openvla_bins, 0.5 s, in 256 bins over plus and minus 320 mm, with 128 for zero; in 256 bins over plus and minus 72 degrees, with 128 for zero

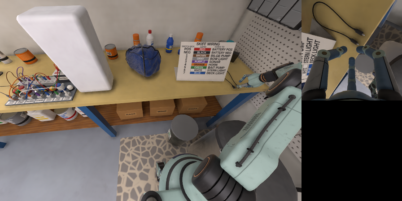R 697 -126 774, -1 9 100, 2 100 -9, 28, tips 0 -22 147, 19 11 146, -19 11 147. Base. Head -5 55. Camera 639, 0 -57 -82

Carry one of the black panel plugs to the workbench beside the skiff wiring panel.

130 126 144 129 124 123 51 128 128 128 128 128 128 128 128 128 128 128 128 128 128
